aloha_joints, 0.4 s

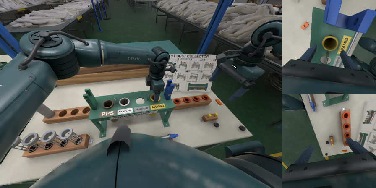R joints 89 89 -75 118 -83 102 -60, 338 -409 329, -1 0 -100, 100 0 -1, 110. L joints 100 -12 -107 69 -74 76 -12, 429 -137 238, 1 -1 -100, -100 0 -1, 78. Torso joints 432. Base. Head -10 48. Camera 107 -14 617, 66 -11 -75, -17 -99 0
[1.745, -0.206, -1.866, 1.208, -1.292, 1.320, -0.215, 0.71, 1.551, 1.549, -1.308, 2.061, -1.449, 1.788, -1.043, 1.00, 0.432, 0.000, 0.000, 0.000, -0.167, 0.842]

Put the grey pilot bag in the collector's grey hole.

[1.831, 0.069, -1.845, 1.470, -1.284, 1.344, -0.238, 0.71, 1.550, 1.549, -1.308, 2.061, -1.449, 1.788, -1.043, 1.00, 0.432, 0.000, 0.000, 0.000, -0.167, 0.842]
